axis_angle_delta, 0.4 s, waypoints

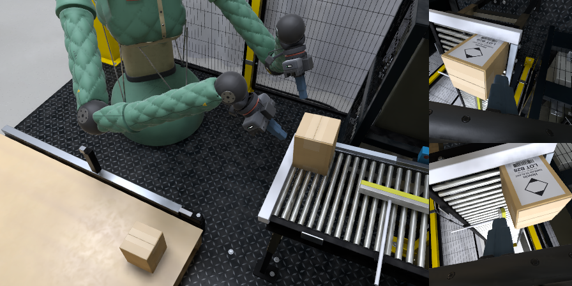R 887 226 692, 46 61 -65, -75 66 9, 0. L 759 372 693, 59 8 -81, -51 81 -29, 0. Camera 1376 -162 1377, -59 22 -77, 34 94 1

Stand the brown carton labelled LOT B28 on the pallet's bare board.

right position: 1.4 1.6 -1.2
left position: 1.7 1.1 -1.3
